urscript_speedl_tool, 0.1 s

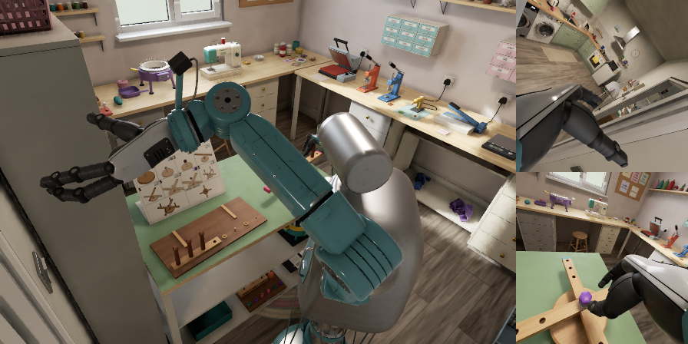R 262 886 1347, -41 91 4, 5 -2 100, 18, tips 15 23 124, 15 70 125, 7 43 74. L -247 253 375, -97 7 21, 18 -34 92, 96, tips 15 12 123, 21 -106 124, 4 -106 125. Base. Camera 1120, 2 60 80, 100 -3 0

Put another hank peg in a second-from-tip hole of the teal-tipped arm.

speedl(in_tool([0.175, -0.151, 0.067, 0.29, 0.04, -0.60]), a=5) # right
rq_move(206) # right
set_thumb([0.000, 0.000, 0.000]) # right
set_index([0.000, 0.000, 0.000]) # right
set_middle([0.000, 0.000, 0.000]) # right
speedl(in_tool([0.000, 0.000, 0.000, 0.00, 0.00, 0.00]), a=5) # left
rq_move(0) # left
set_thumb([0.000, 0.000, 0.000]) # left
set_index([0.000, 0.000, 0.000]) # left
set_middle([0.000, 0.000, 0.000]) # left
set_base([0.000, 0.000, 0.00])
